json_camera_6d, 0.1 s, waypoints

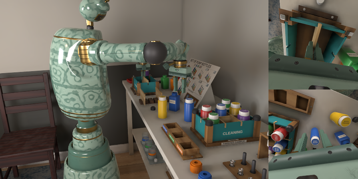R 234 1 1200, 4 96 27, -64 -18 74, 40. L 76 -92 1934, 4 96 26, 98 -9 16, 5. Base. Camera 1325, -4 -96 -27
{"right": {"position": [0.234, 0.001, 1.200], "rotation": [-0.764, 0.198, -0.614, -0.644, -0.183, 0.743], "gripper": 0.040}, "left": {"position": [0.076, -0.092, 1.934], "rotation": [-0.177, -0.253, 0.951, 0.983, -0.085, 0.160], "gripper": 0.005}, "base": [0.000, 0.000, 0.000]}

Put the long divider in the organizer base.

{"right": {"position": [0.234, 0.001, 1.201], "rotation": [-0.764, 0.199, -0.614, -0.644, -0.183, 0.743], "gripper": 0.040}, "left": {"position": [0.077, -0.081, 1.937], "rotation": [-0.177, -0.261, 0.949, 0.983, -0.086, 0.159], "gripper": 0.000}, "base": [-0.001, 0.000, 0.001]}
